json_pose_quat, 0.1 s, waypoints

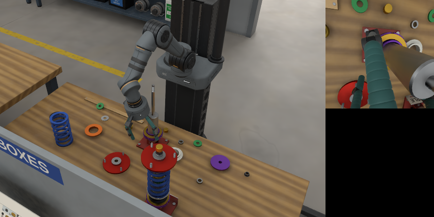R 499 77 84, -17 16 -97, -73 64 24, 116. Base. Camera 1411 663 1159, -67 -37 -65, -50 87 2
{"arm": {"position": [0.499, 0.077, 0.084], "rotation": [0.046, 0.409, -0.905, -0.110], "gripper": 0.116}, "base": [0.000, 0.000, 0.000]}

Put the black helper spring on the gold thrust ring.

{"arm": {"position": [0.514, 0.064, 0.119], "rotation": [0.047, 0.413, -0.903, -0.110]}, "base": [0.000, 0.001, 0.000]}
